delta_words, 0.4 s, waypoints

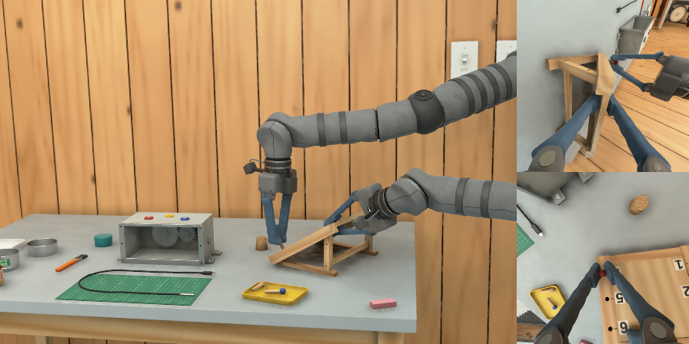R 31 469 1684, -3 100 2, 57 0 82, 7. L 159 434 1647, -62 45 64, -37 -89 26, 2. Camera 535, -1 18 98, 100 3 0

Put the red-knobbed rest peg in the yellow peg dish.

R right 2 up 45 near 54 tipnear 7 cw 17 close 6 L right 1 down 11 near 1 tipnear 1 tipright 1 close 2
